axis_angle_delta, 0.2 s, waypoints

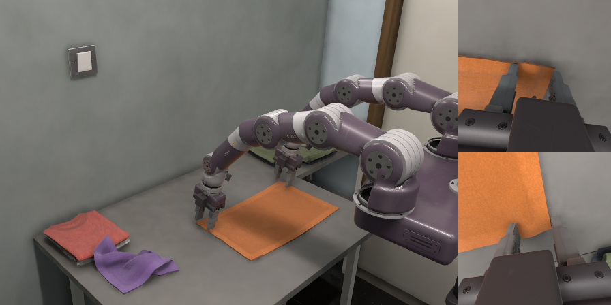R 615 -215 808, 17 -1 -99, 98 -2 17, 46. L 625 182 808, 18 1 -98, 98 -2 18, 46. Base. Camera -297 1094 1667, 61 -67 -43, -73 -68 2

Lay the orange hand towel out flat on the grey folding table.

right position: 0.0 0.0 0.2; rotation: 0.10 0.99 0.00 0.3
left position: 0.1 0.0 0.2; rotation: -0.50 0.66 -0.56 0.4
base: 0.0 0.0 0.0
